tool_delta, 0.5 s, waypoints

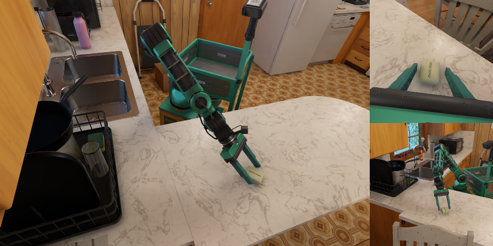R 316 716 469, 64 66 -39, -53 1 -85, 82. Camera 752, 3 69 72, 100 -5 0

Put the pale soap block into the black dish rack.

R497500510500500500464
